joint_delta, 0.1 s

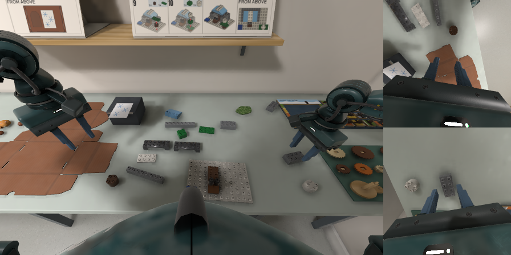R joints 107 74 -117 113 -89 79 -65, 393 -354 55, -1 0 -100, 97 23 -1, 45. L joints 101 71 -89 124 -81 98 -75, 360 291 156, 0 0 -100, -79 62 0, 38. Torso joints 305. Base. Head 0 46. Camera 110 0 454, 70 0 -72, 0 -100 0

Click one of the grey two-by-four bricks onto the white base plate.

R495499498499493494501500 B500500500
